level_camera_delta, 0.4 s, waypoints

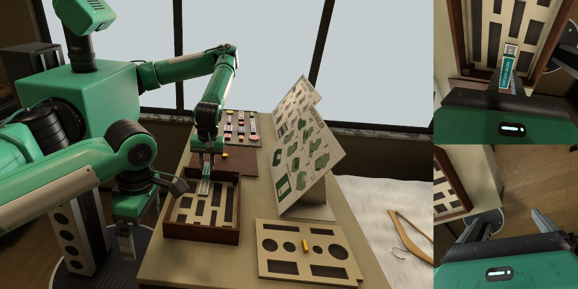R -134 435 390, 1 100 0, -19 0 -98, 110. L -11 537 778, 1 100 2, -100 1 9, 22. Base. Camera 1469, 2 49 87, 100 -4 0

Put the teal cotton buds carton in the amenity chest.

R500500500 L482511397499500499494 B500500500
